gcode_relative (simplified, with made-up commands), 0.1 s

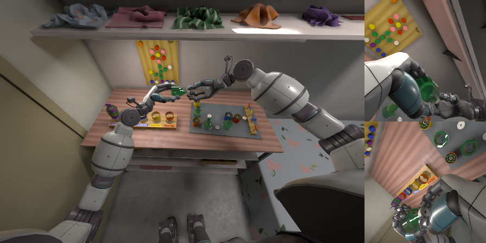R 615 -126 342, 1 100 0, 14 0 -99, 20, tips 21 38 152, 33 80 154, 9 79 154. L 616 -49 341, 0 -100 -1, -100 0 0, 57, tips 22 -19 153, 33 -96 155, 9 -95 155. Base. Head -8 53. Camera 122 -11 745, 60 -9 -80, -15 -99 0

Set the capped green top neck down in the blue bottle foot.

T1 G91 G1 X0.7 Y0.3 Z-0.1 A0.1 B8.3 C0.0 S5.3
T1 M100 (middle) 0.2 -1.2 -1.1
T2 G91 G1 X0.0 Y0.0 Z0.0 A-0.1 B-4.7 C0.1 S42.0
